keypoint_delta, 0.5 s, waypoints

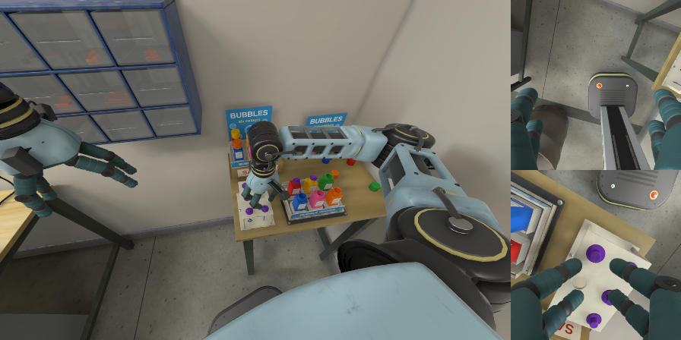R 19 452 276, 0 100 0, -78 0 -62, 26, tips 19 -21 131, 19 21 131, -19 21 131, -19 -21 130. L -305 261 180, 0 100 0, 89 0 46, 112, tips 19 66 131, 19 -66 131, -19 -66 131, -19 66 131. Base. Camera 576, 0 76 65, 100 0 0

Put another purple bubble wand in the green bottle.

R497516498492500500510500501t500504499i500495499m500495499r500504499 L500500500500500500500500500 B500500500
